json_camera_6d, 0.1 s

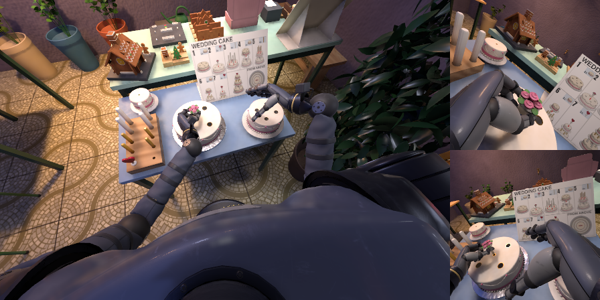R 98 -167 549, -79 28 55, -11 -94 32, 96, tips 15 -12 123, 21 106 124, 4 106 125, -13 107 122, -28 104 102. L -139 -179 694, 38 -62 69, 91 39 -15, 10, tips 15 -29 124, 15 -65 125, 6 -43 72, -10 -41 65, -22 -40 59. Base. Head -16 64. Camera 694, 0 -43 -90
{"right": {"position": [0.098, -0.167, 0.549], "rotation": [-0.607, -0.189, -0.772, -0.112, -0.941, 0.319], "gripper": 0.096, "thumb": [0.015, -0.012, 0.123], "index": [0.021, 0.106, 0.124], "middle": [0.004, 0.106, 0.125], "ring": [-0.013, 0.107, 0.122], "little": [-0.028, 0.104, 0.102]}, "left": {"position": [-0.139, -0.179, 0.694], "rotation": [0.173, -0.685, -0.708, 0.909, 0.388, -0.154], "gripper": 0.010, "thumb": [0.015, -0.029, 0.124], "index": [0.015, -0.065, 0.125], "middle": [0.006, -0.043, 0.072], "ring": [-0.010, -0.041, 0.065], "little": [-0.022, -0.040, 0.059]}, "base": [0.000, 0.000, 0.000], "head": [-0.280, 1.122]}

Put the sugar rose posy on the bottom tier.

{"right": {"position": [0.098, -0.167, 0.549], "rotation": [-0.607, -0.189, -0.772, -0.113, -0.941, 0.320], "gripper": 0.096, "thumb": [0.015, -0.012, 0.123], "index": [0.021, 0.106, 0.124], "middle": [0.004, 0.106, 0.125], "ring": [-0.013, 0.107, 0.122], "little": [-0.028, 0.104, 0.102]}, "left": {"position": [-0.138, -0.178, 0.696], "rotation": [0.173, -0.685, -0.708, 0.909, 0.388, -0.153], "gripper": 0.010, "thumb": [0.016, -0.029, 0.124], "index": [0.016, -0.064, 0.124], "middle": [0.006, -0.043, 0.073], "ring": [-0.010, -0.041, 0.065], "little": [-0.021, -0.040, 0.059]}, "base": [0.000, 0.000, 0.000], "head": [-0.280, 1.122]}
